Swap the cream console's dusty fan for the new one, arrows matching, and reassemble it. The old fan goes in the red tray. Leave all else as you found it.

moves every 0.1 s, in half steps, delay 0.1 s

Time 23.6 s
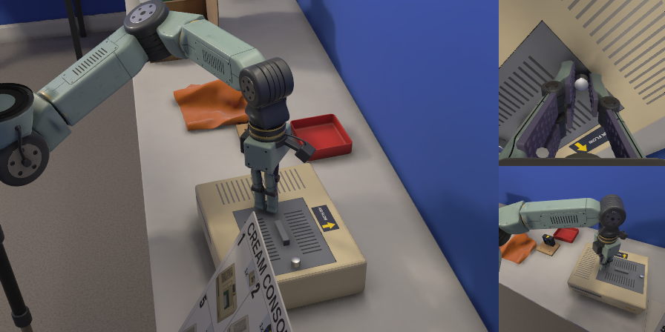C537 R503706499500600500526500597013e448654570

R500496500500374498500e500498500
R500496500500374498500e500504502
R500496498500372500500
R500496498500374500500e502502498
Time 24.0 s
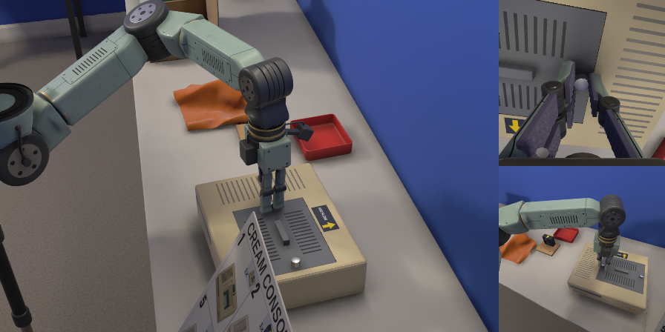C537 R503706499500600500440500580013e448654570

R500496498500374500500
R500496500500374500500e502504500
R500496500500380500500e500500500
R500496500500424500500
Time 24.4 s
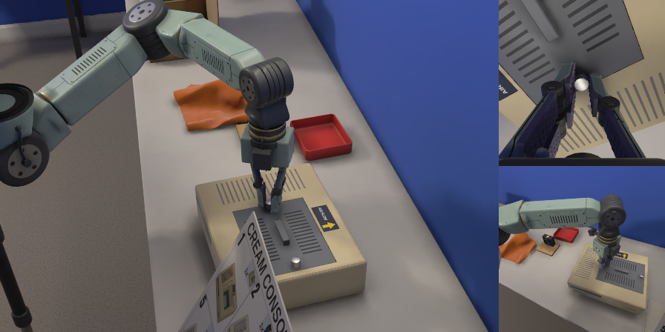C537 R503706499500600500400500505013e448654570

hold
hold
R500496500500500500500
R500496500500500500510
